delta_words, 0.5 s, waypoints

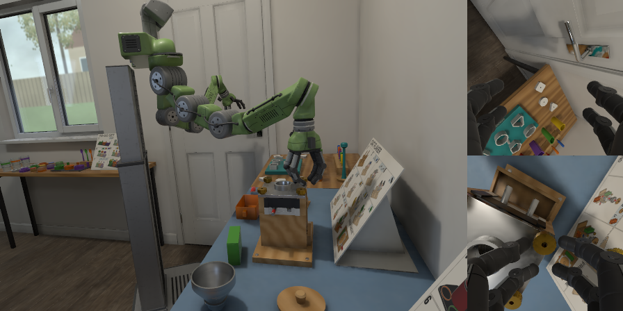R 195 273 830, 1 100 0, 97 0 23, 31, tips 18 -23 146, 18 23 146, -18 16 145, -18 -16 144. L 12 137 1911, 44 81 39, 61 -59 54, 98, tips 19 57 147, 18 -57 147, -18 -57 147, -18 57 147. Base. Camera 466, -2 21 98, 100 8 0

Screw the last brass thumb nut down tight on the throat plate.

R up 19 open 4t501498501i500502501m500509502r500491502 L right 0 open 1t500500500i500500500m500500500r500500500 B500500500
